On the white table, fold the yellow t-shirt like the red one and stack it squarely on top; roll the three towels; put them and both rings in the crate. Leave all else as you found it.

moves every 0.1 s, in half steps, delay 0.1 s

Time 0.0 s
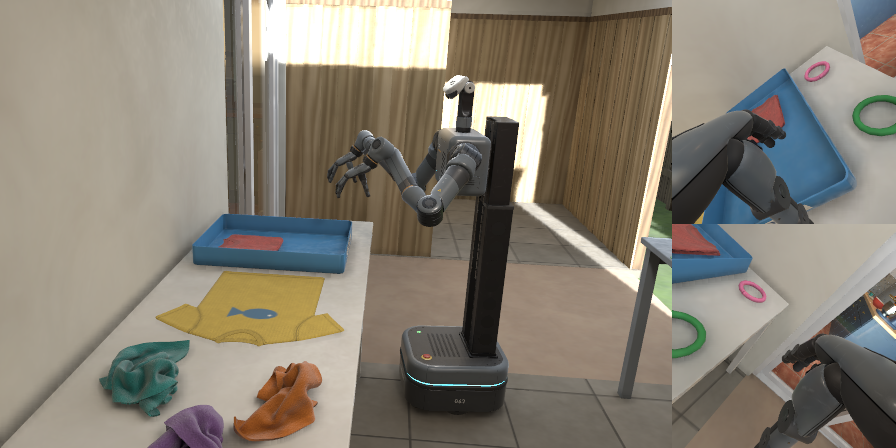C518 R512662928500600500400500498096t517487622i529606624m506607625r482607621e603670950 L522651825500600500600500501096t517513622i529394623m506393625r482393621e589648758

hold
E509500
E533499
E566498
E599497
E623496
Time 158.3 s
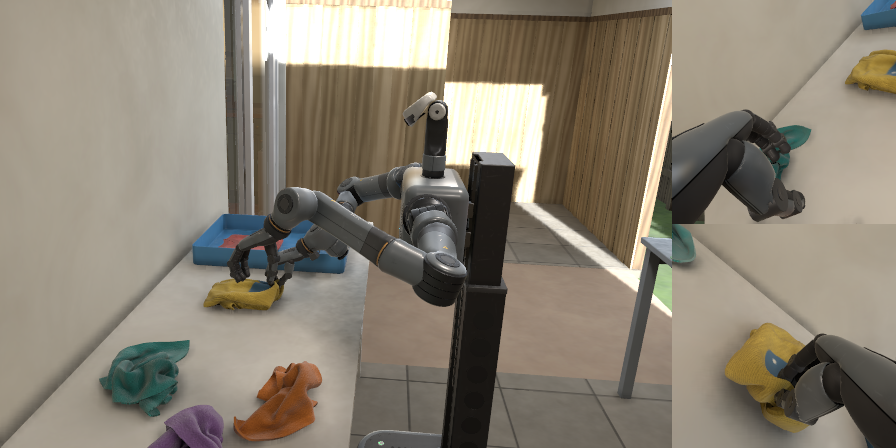C518 R461689672482598502402482509000t517545621i524558625m506557625r487551621e519633757 L457637572500600500594500466050t517486624i527420625m506420625r484420621e556616524

R526516498502500508500
R524514498502500510500
R524514498500500510500
R524512498500500508500
R526512498502500508500
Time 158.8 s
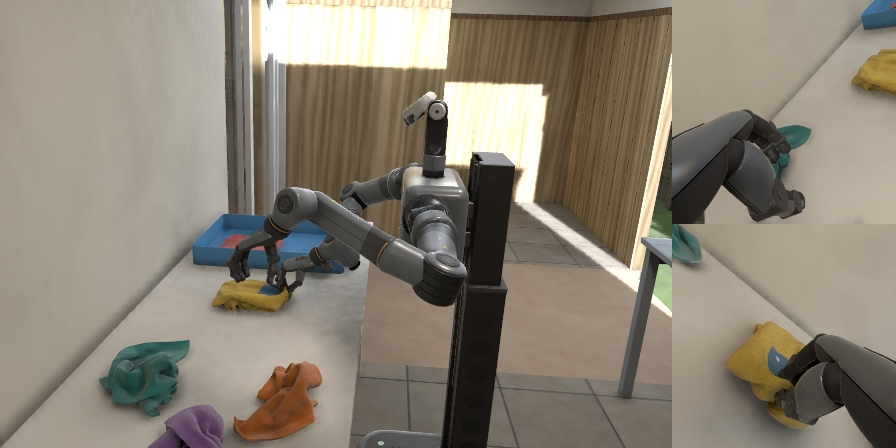C518 R468693672473596502404473509000t517545621i524558625m506557625r487551621e522637757 L457637572500600500594500466050t517486624i527420625m506420625r484420621e556616524

R524512498502500510500
R522510499500500508500
R514506499499500504500
R506504499500500502500
hold
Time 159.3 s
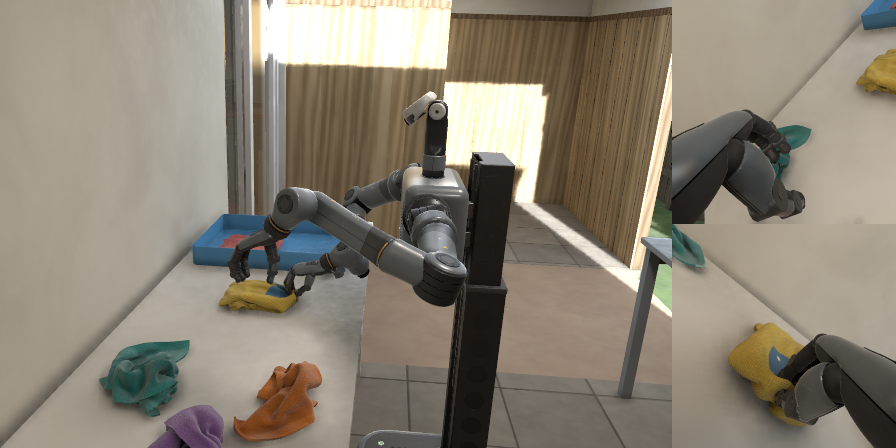C518 R474695671466594503406466509000t517545621i524558625m506557625r487551621e524641756 L457637572500600500594500466050t517486624i527420625m506420625r484420621e556616524

hold
hold
E502502
E513514
E529530
E538538
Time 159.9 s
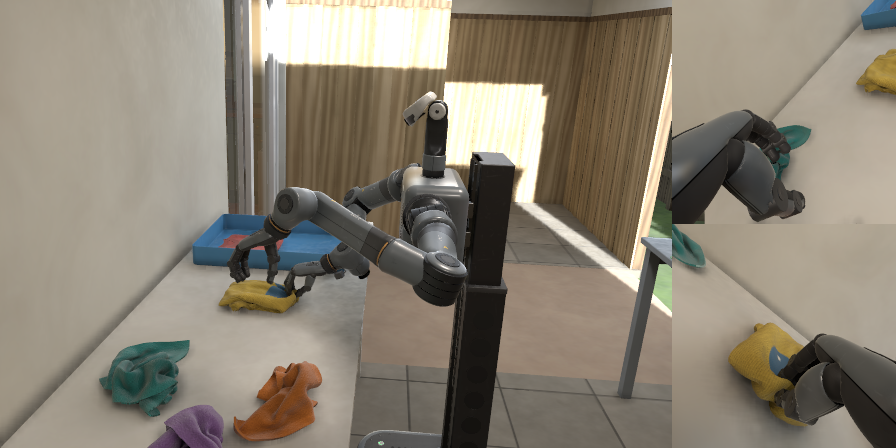C518 R474696671466594503406466509000t517545621i524558625m506557625r487551621e524641756 L457637572500600500594500466050t517486624i527420625m506420625r484420621e556616524

E530530
hold
hold
hold
hold
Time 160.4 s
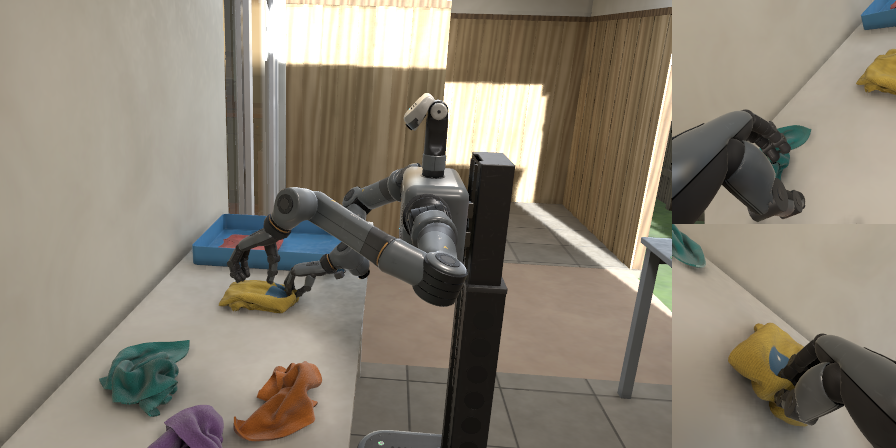C518 R474696671466594503406466509000t517545621i524558625m506557625r487551621e524641756 L457637572500600500594500466050t517486624i527420625m506420625r484420621e556616524

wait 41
R502500502
R504500502500500498500t503521490i499482492m500490495r500501500
R506500499t501506497i499491496m500496497r500505500
R506498499500500498500t500493502i500499499m500500499r499507500
R508500499500500496500t500485503i500505500m500506500r499508499
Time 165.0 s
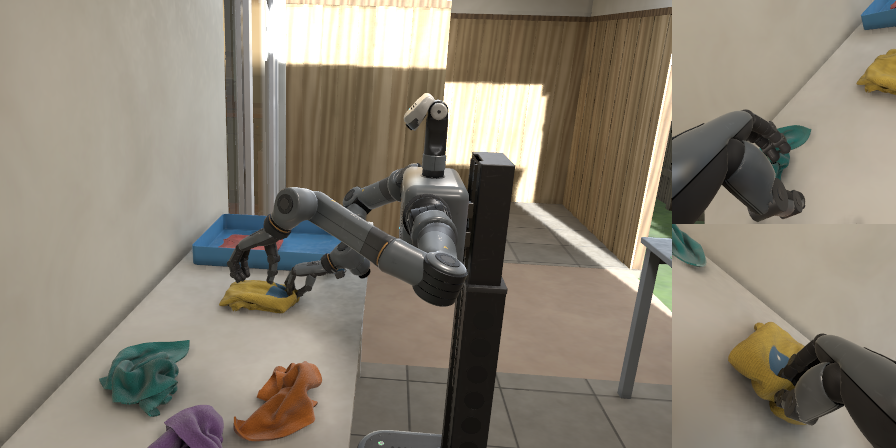C518 R475696671467594503406467509000t517544621i525559625m506558625r487554621e524641756 L457637572500600500594500466050t517486624i527420625m506420625r484420621e556616524

R506500499t500488503i500502500m500503500r500505500
R506500499500500498500t500487501i501508500m500508500r499508500
R506500499500500498500t500497500i500502500m500502500r500504501
R506498499500500496500t500494500i501506500m500506500r499507500e496494500
R506498499499500494500t500499500i500501500m500502500r500503500e494490503
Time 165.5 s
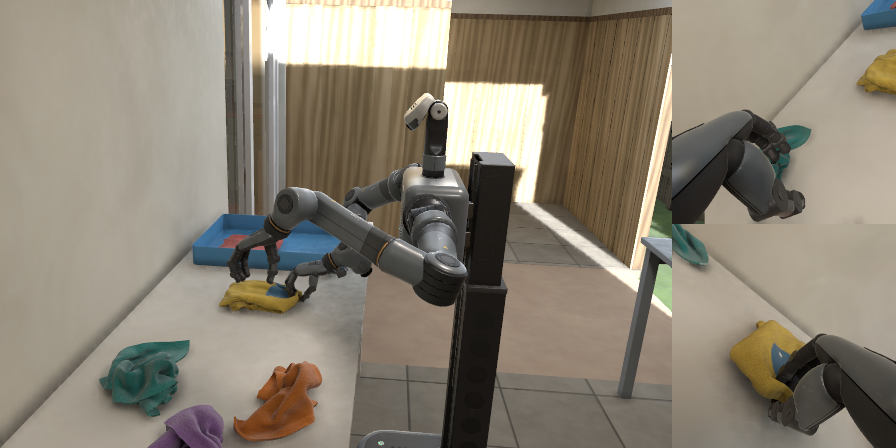C518 R476696671469595503405469509019t517529624i525565625m506564625r486564621e524641757 L457637572500600500594500466050t517486624i527420625m506420625r484420621e556616524

R508496501499500492500t500493500i501506500m500507500r499507500
R508496501499500492500t500498500i500501500m500502500r500502500
R508498499499500494500t500493500i501506500m500506500r499506500
R508498499499500494500t500499500i500502500m500501500r500502500
R508496499499500492500t500494500i501507500m500506500r499507500
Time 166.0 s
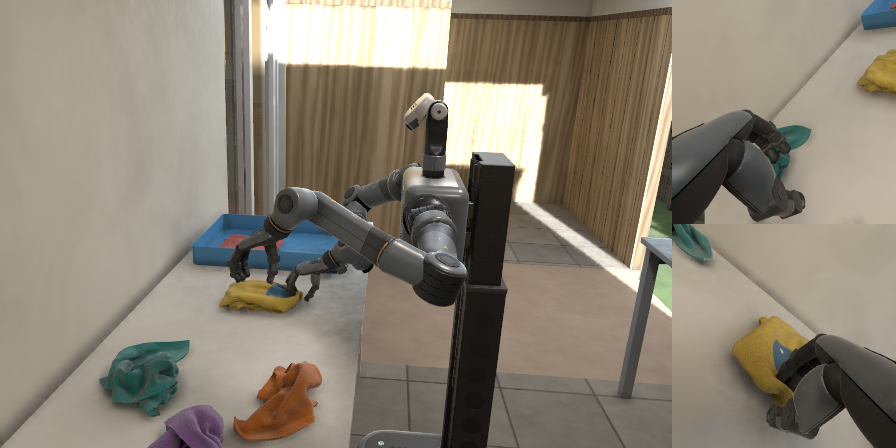C518 R479695671475597502404475509032t517522624i526571625m506571625r485571621e524640757 L457637572500600500594500466050t517486624i527420625m506420625r484420621e556616524

R508496501499500492500t500492500i501507500m500507500r499508500
Rt500493500m500507500
Rr500503500
hold
hold
R499490506500496498500 L502514526500502500500
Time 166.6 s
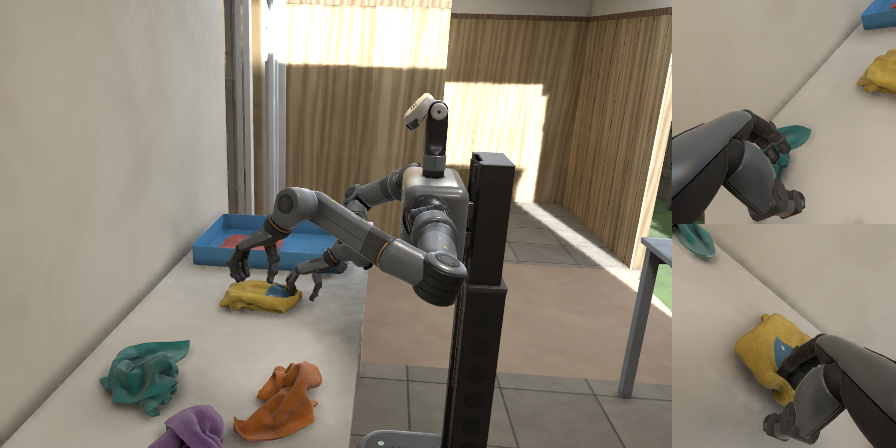C518 R480694671479598502403479509047t517515624i526578625m506579625r485579621e524639758 L457637572500600500594500466050t517486624i527420625m506420625r484420621e556616524

R499480510499492494500 L505528554500504500500m500501500
R499476514499490494500 L506530566500504500500
R497476514499490494500 L508532568500504500500
R497476514499490494500 L506532566500504500500
R497476512499490494500 L506532564500506500500t500499500i500501500r500501500e476450504
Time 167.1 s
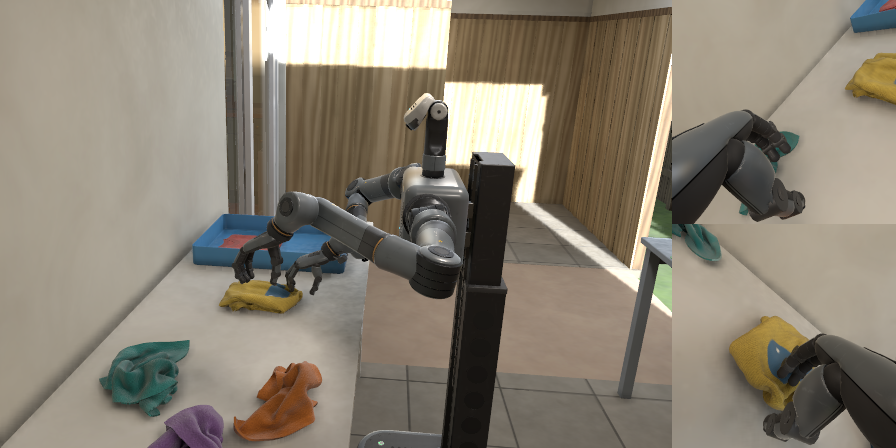C518 R480690674483599500401483503048t517515624i526578625m506579625r485579621e526633762 L458643585500600500593500463050t517486623i527420625m506420625r484420621e553612524

R497476512501492494500 L506532564e475432508
R501478510501490492500 L506532564502504500500e467448511
R504478496499488494500e537540509 L505528556502504500500e467500509
R502480500499490494500e576616497 L505524552502504502500
R496486522e594622492 L506528550500504500500e458574504
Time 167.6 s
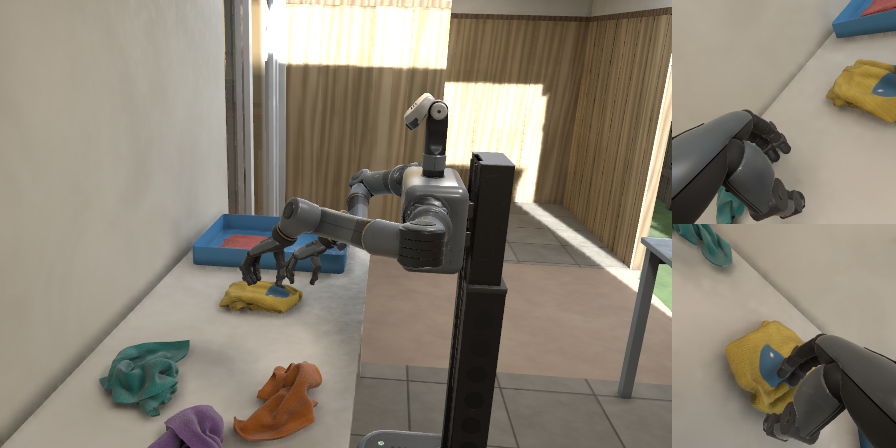C518 R480684676489599499401489493048t517515624i526578625m506579625r485579621e531630766 L460652602500600500591500459049t517486624i526421625m506421625r484420621e545601526

R493492537502496496500e578574495 L511528551500504500500e457622512
R493496533502492496500e564550494 L513530551500504500500e460670530
R493494529502490498500e557546489 L513532551500504500500e470672551
R493494531502488498500e555542487 L513534553500504500500e475626554
R495492533502488498500e547532490 L515534557500504500500e476570542
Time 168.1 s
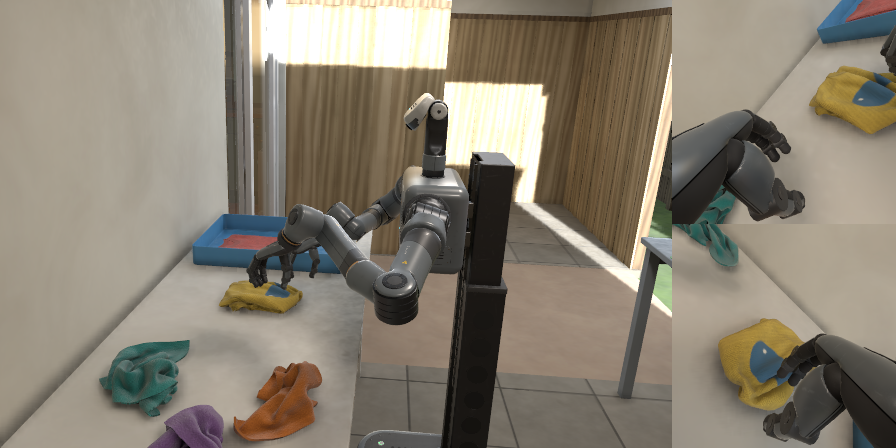C518 R478681682493600499401493486048t517515624i526578625m506579625r485579621e550652764 L462660615500600500590500456049t517486624i526421625m506421625r484420621e535635532

R495492533500488496500e536520495 L517532559500504500500
R495492531500490496500e526508500 L517534559500504500500
R493492531502490496500e520502502 L515536557500504500500
R493490531502488498500e515492509 L513536555500504500500
R493492531502488496500e511484515 L515534557500504500500
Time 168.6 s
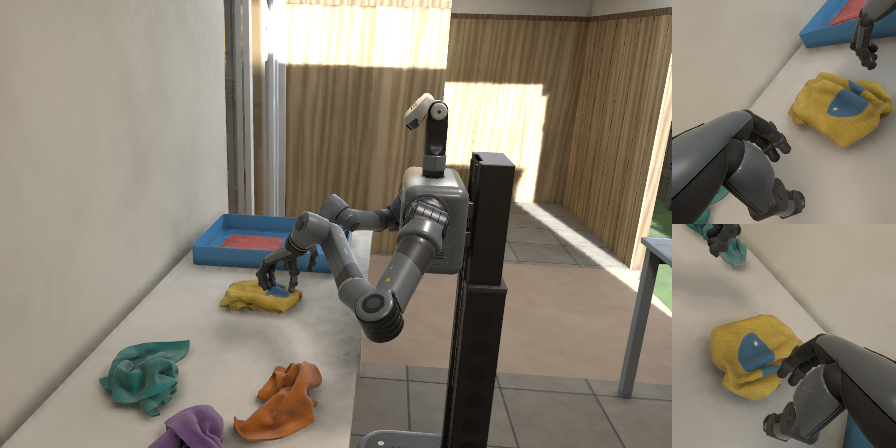C518 R477679690497600499403496477048t517515624i526578625m506579625r485579621e560656763 L466668629500600500588500453049t517486624i526421625m506421625r484420621e528647542

R493492533502488496500 L515534557502504500500
R493492531502490496500 L515532553502504502500
R495494516500494498500 L511520533
hold
R500500500 L500500500
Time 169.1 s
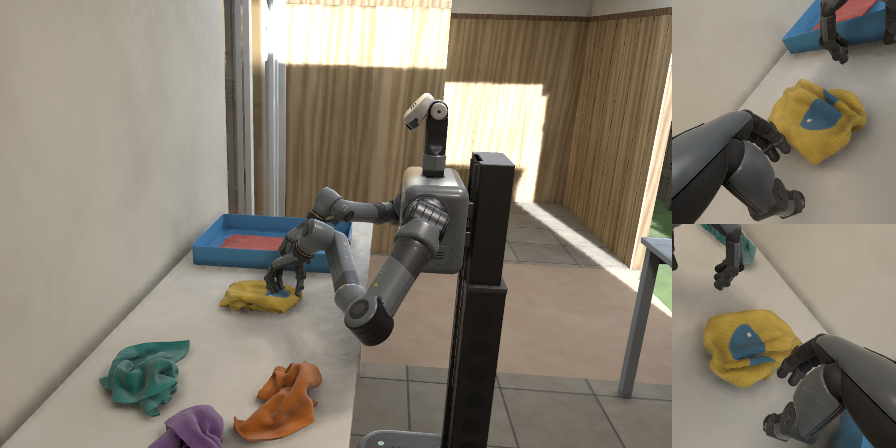C518 R475677699500600500406500466048t517515624i526578625m506579625r485579621e562652767 L470677644500600500587500450049t517486624i526421625m506421625r484420621e523654550

hold
R500502498t500502500r500498500 L500502502t500498500i500502500m500502500r500502500
R497512490500506504500i500498500m500498500 L497512510502502502500t500495500i500503500
R496524480499510508500t500503500i500497500m500497500r500498500 L494522521503504506500t500498500i500502500m500502500
R496530472497512508500t500504500i500498500m500499500r500497500 L494528527505504508500t500496500i500503500m500502500r500502500
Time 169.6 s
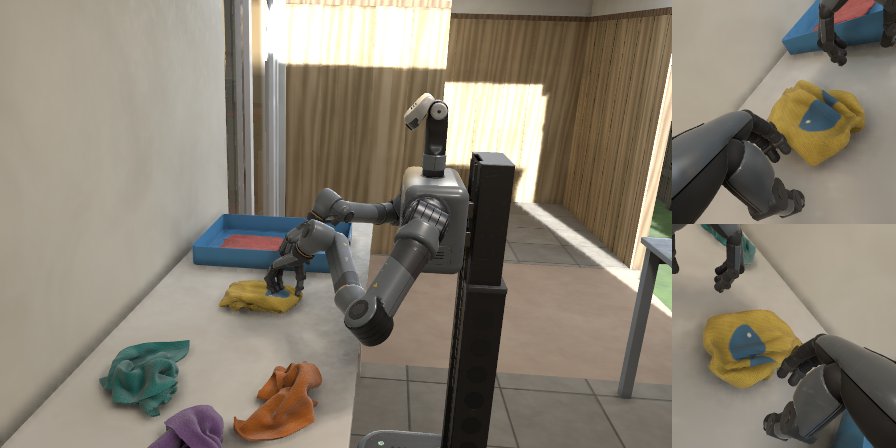C518 R474678698499600500405499468046t517516624i526578625m506579625r485578621e562653766 L470678645499600501586501449046t517484624i526422625m506422625r485422621e523655551

R496530472497514508500t501511498i500494499m500497499r500496500 L495528529505504508500t501489498i499507499m500504499r500504500
R496530474499514510500t500501500i500499500m500499500 L494530527505502508500t500499500i500501500m500501500
R496530474499512510500t500508499i500494499m500496499r500496500 L495530529507502509500t501492499i500505499m500504499r500504500
R496530474497512508500t500498501i500499500m500498500r500498500 L494530527507504509500t500502501i500501500m500502500r500502500
R496528474497512508500t500501500i500499500m500499500r500498500 L496528526505504508500t500497500i500502500m500501500
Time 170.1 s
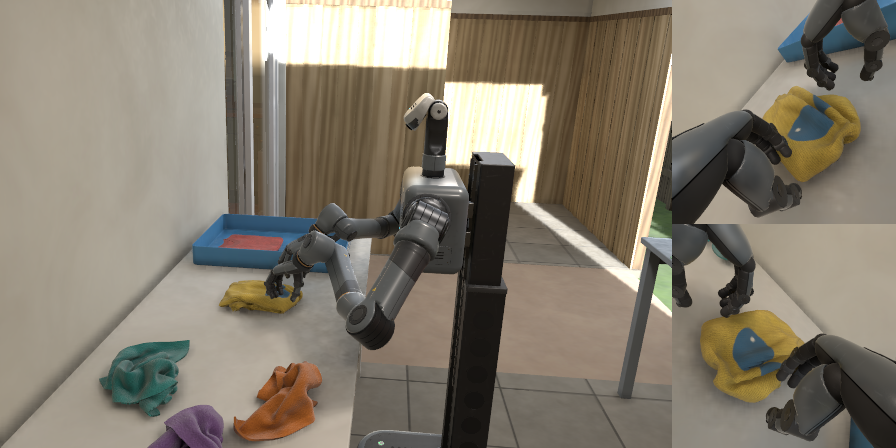C518 R473686691490600498403490479035t517523623i526573624m506575624r485573621e563661759 L468686653492600505584510447035t517477623i526427624m506425624r485426621e525660554

R496526482t501511498i500494499m500496500 L497524516t500491498i500506499m500503499
R497522492500502502500t500499500i500499500m500499500 L497520508t500502500i500499500m500501500
R498520498t500502500i500499500m500499500 L496518502
R498520498t499493501i500503501m500499500 L498518502i500496501
R498520500 L500518502
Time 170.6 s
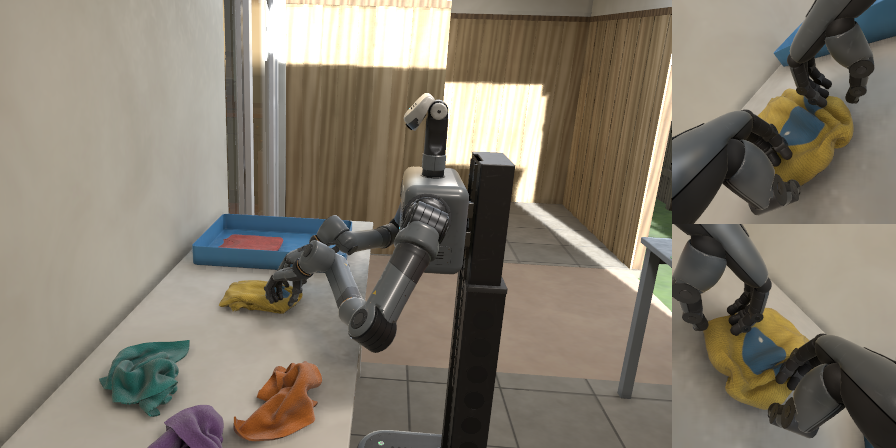C518 R472692687486599498402486485028t517527623i526569624m506572624r485571621e565666755 L466692657489599507583513446030t517475623i526429624m506428624r485427621e526662557

R498518498 L500518502
R500516498 L498516500
R500512500 L498510500
R500510500m500500501 L500508500
R500510500 L500510500
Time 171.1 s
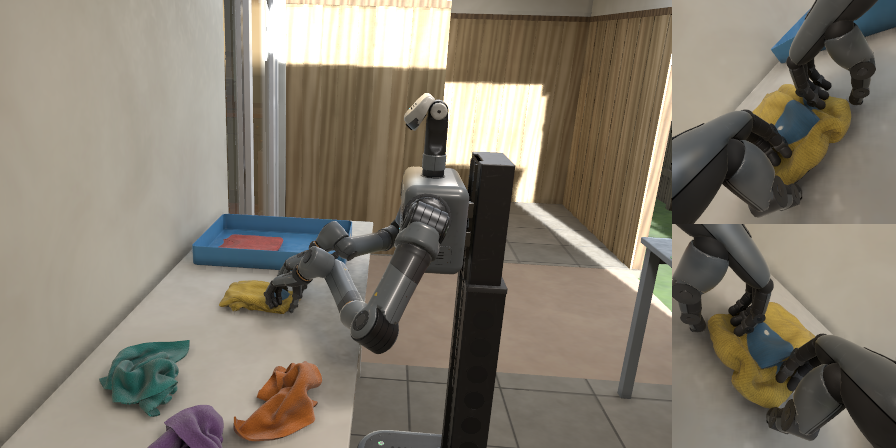C518 R471697686486599498402486485032t517523623i526571625m506571624r485571621e566666754 L466696657489599507583514446034t517478623i526428625m506428624r485427621e527664557

R500512502 L500512500m500500501
R498512502t500502500i500498500m500498500r500498500 L500512500500500500500t500498500i500502500m500502501r500502500
R498512500t501505500i500497500r501494500 L498510500t500497500m500500501r501506500
R496512500t500502500i500498500m500497500r500498500 L496510500t500490498i500505499m500502499
Rt500503500i500498500r500496500 L496510500t501480495i499511497m500505498r500505500
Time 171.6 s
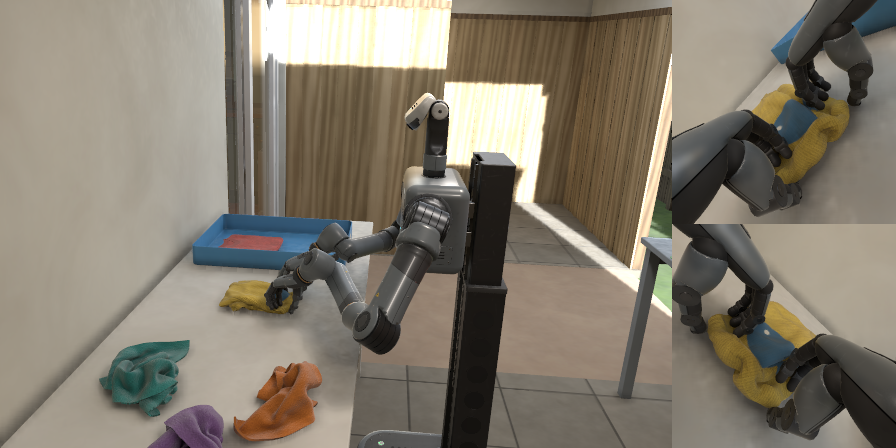C518 R471698686485599498402485485029t517524623i526570625m506570625r485569621e566667754 L466697657487599508583515446031t517477623i526429625m506429624r485429621e528664558

R496510500t501514496i499492498m500495498r500496500 L496508500t503471490i499516495m500508498
R496510500t503526491i499485496m500492497 L496508500t503474489i499516495m500508498r500502500
Rt504530488i499482494m500490497r500497500 L496506500t502483493i499512497m500508499r500503500
R498508500i499485495m500492498r500497500 L496506500t502486494m500507499r500504500
R498506500t502515494i499487496m500494499r500496500 L496506500t502485494i499512497m500507499r500504500
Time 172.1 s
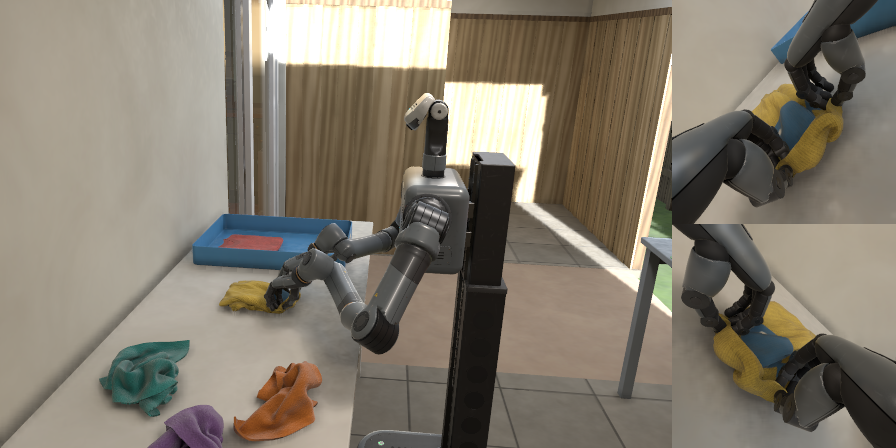C518 R470698686485599498402485485000t519545618i525560622m506562622r486563621e566667753 L465698658488599508583515446002t518455618i525440622m506435622r486435621e528664558

R496508500m500494499 L496508500t502483492i499514495m500508498r500504500
R494508501t502516493i499486495m500493498r500497500 L496508500i499515495m500508498r500504500
R494508501t502517492i499484495m500492498r500497500 L494508503t503482491m500508498
R494508501m500492497r500497500 Li499516494r500502500
R494508501t502518491i499483494m500492497 L494508501t503481491m500507498r500502500
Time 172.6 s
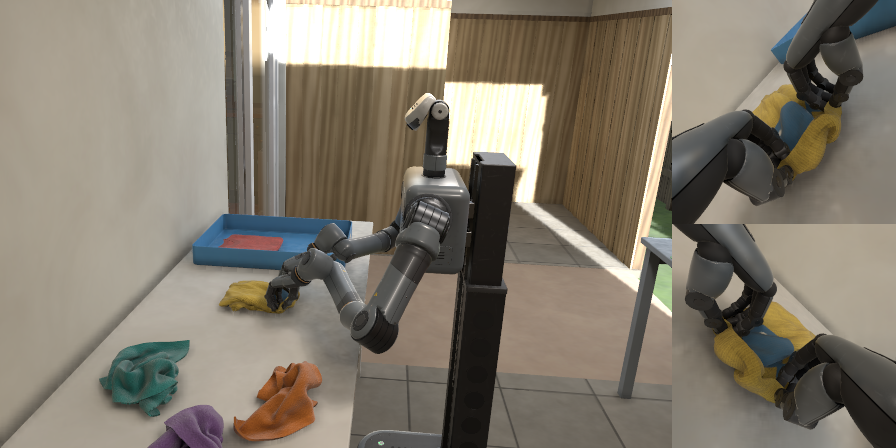C518 R470698686486599498402485485000t519545619i525560623m506560623r486559621e565667753 L465698658488599508583515446000t518456619i525440623m506440622r486441621e527664559

R494510501t502520491m500491497r500498500 L494508501t503480490r500502500
R494510501t502520490i499483493r500498500 L494508503i499517494m500507498
R494510501 Lt503480490
Rt502521490i498482493m500491496r500498500 L496508500m500507498r500501500
Rm500491496 Lt503478490i499518493m500507498r500501500
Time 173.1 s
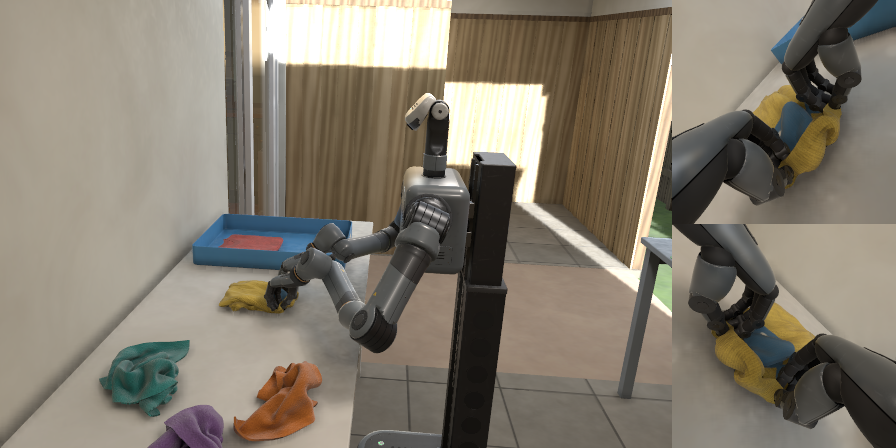C518 R469698686486599498402485485000t519545619i525559624m506558624r487555621e564667753 L464697659488599508583515446000t518456619i525440624m506441623r487443621e526664560

Lr500502500
Rt502521489i498481492m500492496r500499500 Lt503478489m500507497
Rt503521489m500495498r500499500 Lt503477488i498520492m500508497
Ri498480492 Lr500501500
Rm500498500r500499500
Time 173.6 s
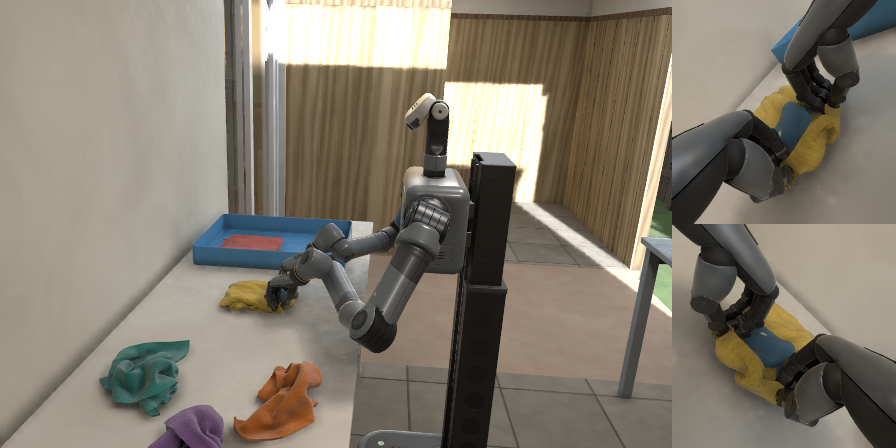C518 R469698686485599497402485485000t517547619i525559624m506550621r487553621e564667753 L464697659488599508583515446000t518456620i525440624m506442623r487445621e526664560

Rt504521489 Lm500508497r500501500
Ri498480492r500499500
Rm500498499 Lr500501500
Ri498479492r500499500 Lm500509497
R496506502t504522489 L496504498
R494496505502500496500m500497499 L496494496498498496500
R493486507501500494500i498479491r500499500 L493484495497496494500t503476488i498520492r500501500
R491478507501500494500t504523488i498478491e477490510 L493478495497494494500
R494472505m500496499r500499500 L498474496498494496500i498521491e482490502
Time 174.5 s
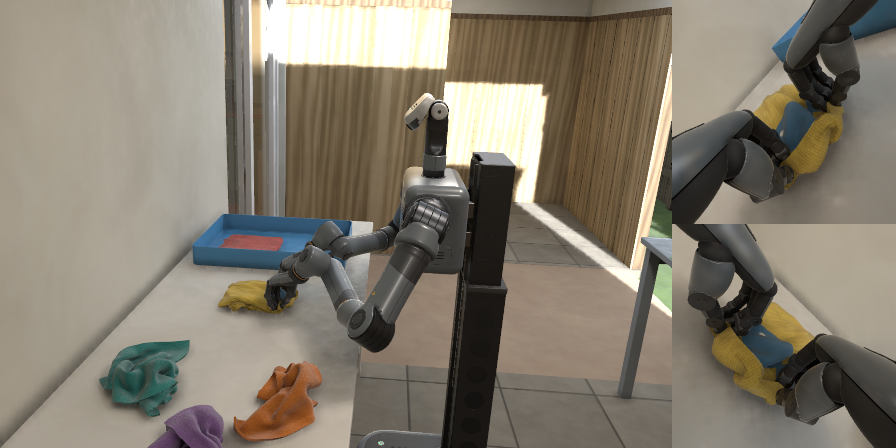C518 R468696686488599498402487485000t517547620i525559625m506549621r487551621e562667753 L463696658490599507584512447000t517456620i525440625m506443624r487446621e525664560

R496470504500500496500r500499500 L500472496498496496500t504476487m500509496r500501500
R496472504501500494500t504524487i498477490m500496498r500499500 L498472496498496496500
R494472505501500494500m500496498r500499500 L496472496498496496500
R492470505r500499500 L494472497496496496500
R488468505500500498500 L490468497498494496500t504475487
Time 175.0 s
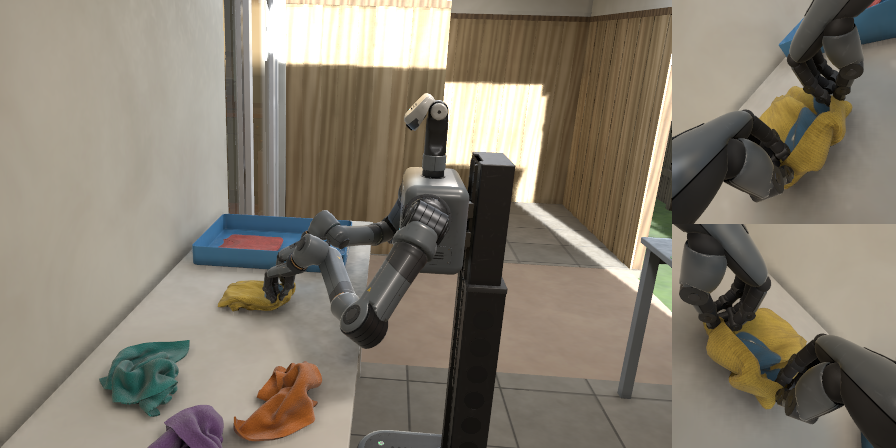C518 R467689688492600499402492484000t517547620i525559625m506549622r487550621e557664755 L462689657493600504587508451000t517455621i525440625m506443624r487448621e521662560

R484466505502500496500 L486466497498494496500
R482464504 L484466497498496498500
R482464504500500496500 L484466497498496498500
R482464506 L484464497500496498500i498522491
R482464506500500498500 L484464497500496498500
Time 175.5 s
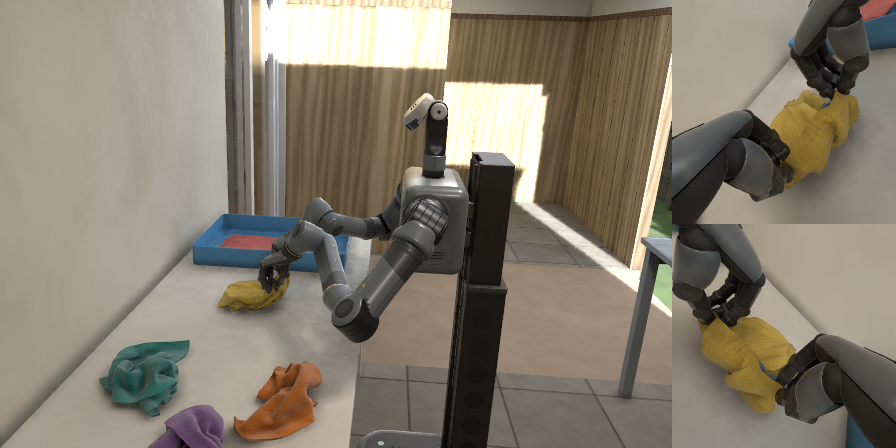C518 R463680689496600499401495484000t517547620i525559625m506549622r487549621e550662755 L459680656496600502589505454000t517455621i525440625m506443624r487448621e516659563

R484464505502502498500 L484464497498494496500
R482464506502502496500 L484466499498494496500m500510496r500501500
R482464504 L484466497498496498500
R482464504500500498500 L484466497498496498500
R484464505500500498500 L484464497500494498500t504474486
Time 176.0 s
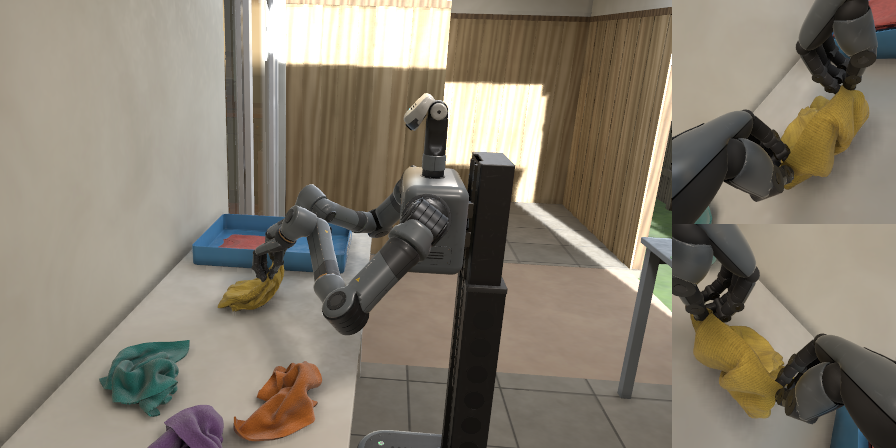C518 R458671691498600500401498485000t517547620i525559625m506549622r487549621e541659754 L455670656498600501591502458000t517456621i525441625m506443624r487448621e510656566

R484462505 L486464497500496498500
R486456503500500498500 L486458499498498498500
R488452501 L488454501
R488452501 L488450501500498500500e477476510
R490452501 L488450501e477474508
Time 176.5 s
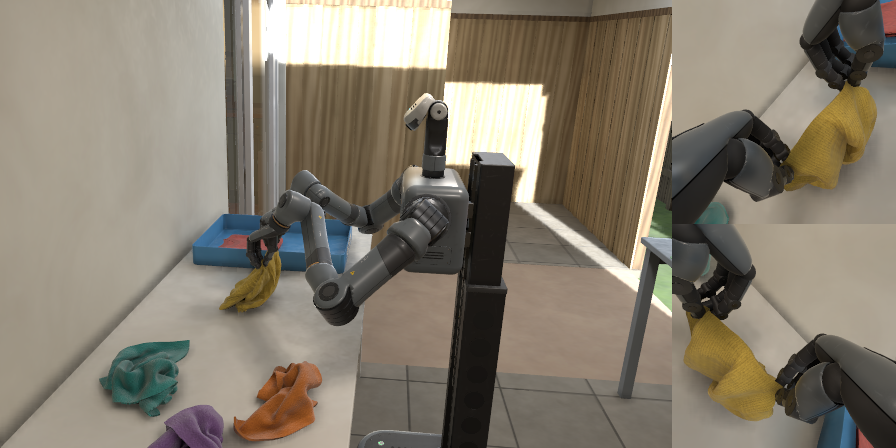C518 R454660692500600500401500485000t517547620i525559625m506549622r487549621e534655753 L451660655500600500592500461000t517456621i525441625m506443624r487449621e504652570

R490450501 L488452499500498500500
R488450501 L490452501500498500500
R488452501 L490452501500498500500
R490452501 L488450501500498500500
R490452501 L488452501
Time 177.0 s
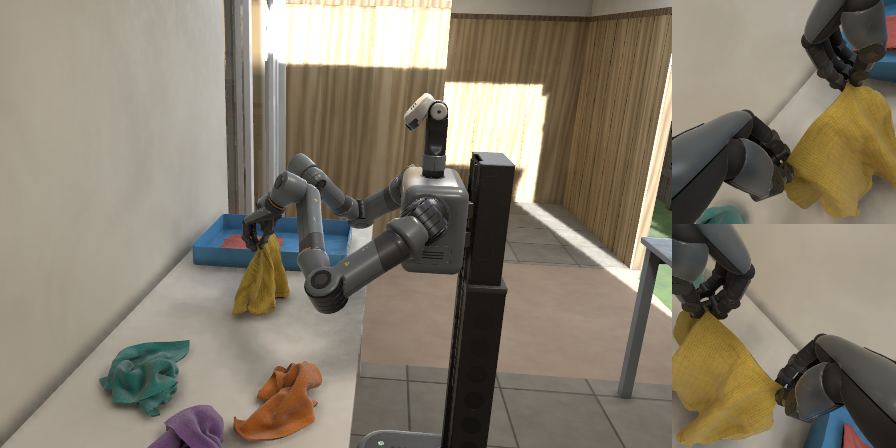C518 R451646692500600500401500485000t517547620i525559625m506549622r487549621e525650751 L448646655500600500593500462000t517456621i525441625m506443624r487449621e498645573

R488450501 L488452501500498500500
R488450501e474466500 L488452501
R492460501e481464508 L490458499
R496476502e491478507 L496476500
Re498494504
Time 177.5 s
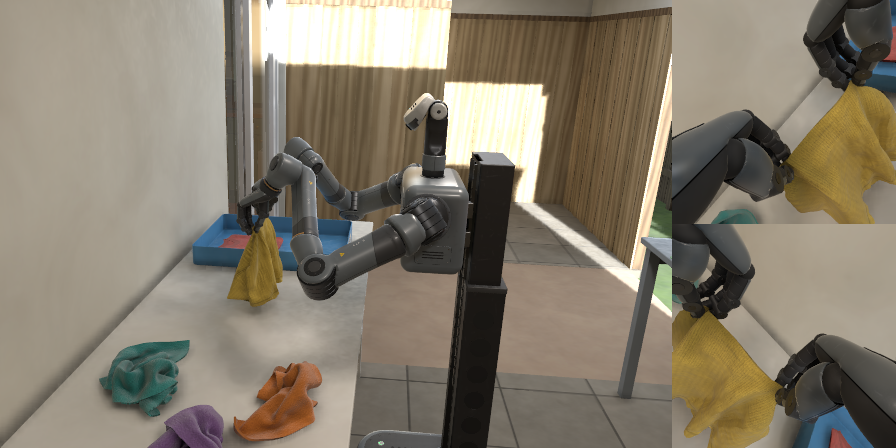C518 R448634692500600500401500485000t517547620i525559625m506549622r487549621e518642750 L445634655500600500593500464000t517456621i525441625m506443624r487449621e493639577

hold
hold
hold
hold
hold
